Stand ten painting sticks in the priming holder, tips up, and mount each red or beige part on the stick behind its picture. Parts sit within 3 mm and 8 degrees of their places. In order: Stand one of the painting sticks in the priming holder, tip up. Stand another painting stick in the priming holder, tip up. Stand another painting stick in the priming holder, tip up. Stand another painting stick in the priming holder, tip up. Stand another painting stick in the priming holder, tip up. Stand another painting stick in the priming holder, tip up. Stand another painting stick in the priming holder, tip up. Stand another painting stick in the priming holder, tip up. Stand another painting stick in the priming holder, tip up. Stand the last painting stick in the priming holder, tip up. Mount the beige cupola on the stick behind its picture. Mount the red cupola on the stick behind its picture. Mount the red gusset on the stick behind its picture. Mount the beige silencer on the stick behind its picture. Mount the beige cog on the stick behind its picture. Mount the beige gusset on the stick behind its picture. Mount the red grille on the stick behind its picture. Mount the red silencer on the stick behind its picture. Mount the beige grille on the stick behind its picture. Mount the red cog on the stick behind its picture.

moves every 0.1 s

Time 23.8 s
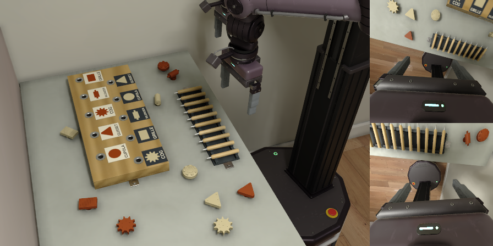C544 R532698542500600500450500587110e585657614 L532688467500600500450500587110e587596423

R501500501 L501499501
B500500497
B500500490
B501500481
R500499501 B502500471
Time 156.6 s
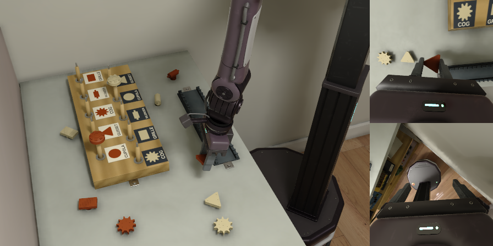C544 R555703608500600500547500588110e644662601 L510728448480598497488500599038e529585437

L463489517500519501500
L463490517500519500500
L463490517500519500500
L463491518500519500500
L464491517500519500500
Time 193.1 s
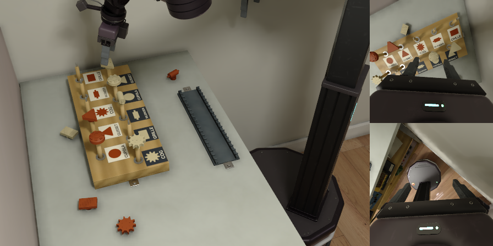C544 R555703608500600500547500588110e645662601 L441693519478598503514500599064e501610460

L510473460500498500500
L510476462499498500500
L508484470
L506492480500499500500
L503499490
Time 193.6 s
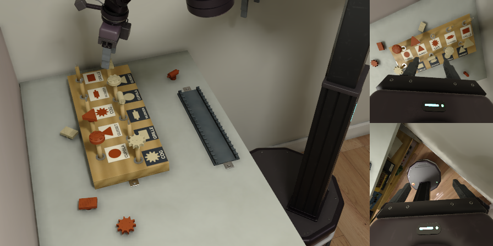C544 R555703608500600500547500588110e645662601 L445683501478598502511500599064e511602448

L501503498
hold
hold
L502499500
hold
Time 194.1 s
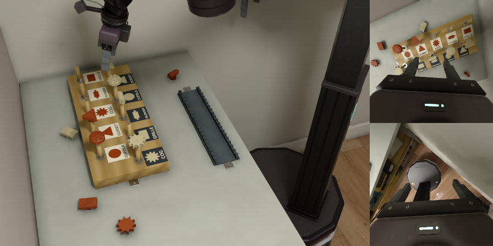C544 R555703608500600500547500588110e645662601 L445684500478598502511500599064e511601447

B500500499
B498501490
B496503474
B493506456
B491507444
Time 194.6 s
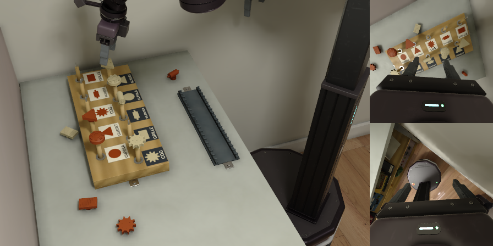C544 R561703609500600500553500585110e649662596 L443684510478598504518500598064e505601452

B490508438
B490508440
B491507448
B494505461
B497502478
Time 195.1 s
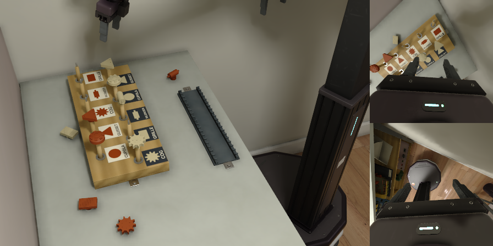C544 R577703610500600500570500572110e661662579 L441684537480598508538500592064e490602468

hold
hold
hold
hold
hold
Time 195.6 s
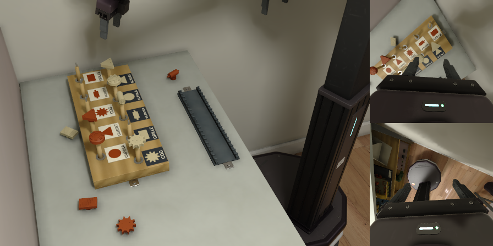C544 R578703611500600500570500571110e661662579 L441684539480598509539500592064e490601469

R501501500 L502501500
R501507500e498508500 L501506500e499508502
R501514501e498516500 L501513501e499516501
R502520500e499520501 L502519500e499521501
R501524500e500520501 L502524500e499522501
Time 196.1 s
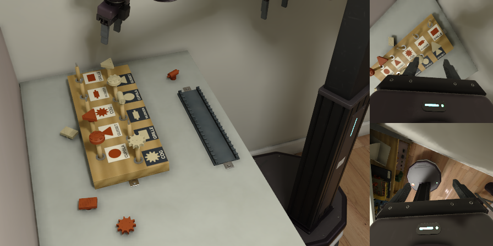C544 R578709611500600500570500571110e661667579 L441690539480598509539500592064e489607470

R502525500e500520500 L501524500e499521501
R502521500e499521500 L501520500e499520501
R501519500e498522501 L502517500e500521501
R501520500e498521501 L502519499e500522501
R501520500e499520500 L501519499e500521501
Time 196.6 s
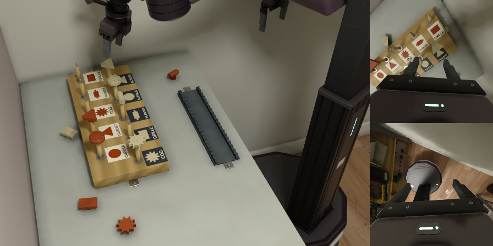C544 R578721611500600500570500571110e662679579 L441702539480598509539500592064e489619470

R502518500e499520500 L501517500e499519501
R501518500e499521501 L502517500e499520501
R501519500e499521501 L502519500e499521501
R501517500e498521500 L502517500e499520501
R502512500e498520500 L501510500e500517501
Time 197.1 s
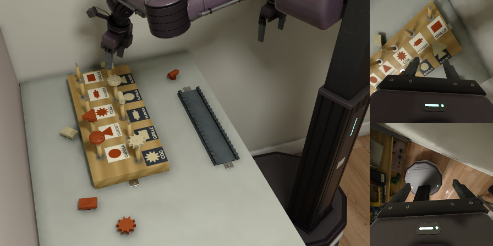C544 R578732610500600500570500571110e661690579 L441713539480598509539500592064e489629470

hold
hold
hold
L502501500
hold
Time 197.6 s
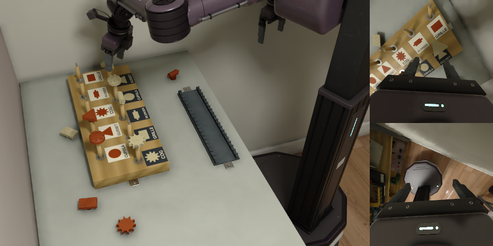C544 R578733610500600500570500571110e661692579 L441714539480598509539500592064e490631469

L501499499500500500487
L501494492
L500490482500499501500
L499489468500496501500
L499489456501494501500
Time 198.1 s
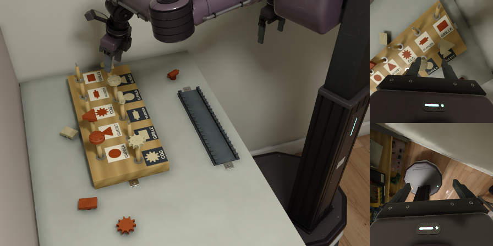C544 R578733611500600500570500571110e661692579 L441711531479597508537500593051e493628464

L498491449501494502500
L498494447501494502500
L498495447501493502500
L498496447500493502500
L498498447500493502500
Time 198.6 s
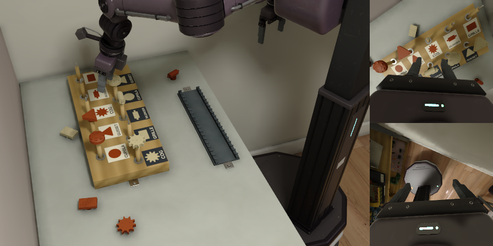C544 R578733610500600500570500571110e661692578 L439708502475597506525500597051e508615450

L497499447500493502500
L497500446500493502500
L498502446500493502500
L498503447501493502500e516494493
L498504447501493502500
